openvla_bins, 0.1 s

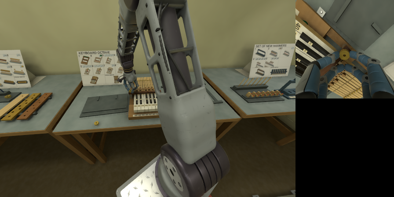R -115 -68 727, 5 70 71, -77 -43 47, 20, tips 18 -18 146, 18 18 146, -18 6 143, -18 -8 143. Base. Head -35 43. Camera 542, 0 -74 -68

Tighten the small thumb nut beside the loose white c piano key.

130 130 126 128 162 158 11 128 128 128 128 128 128 128 128 128 128 128 128 128 128 128 128 128
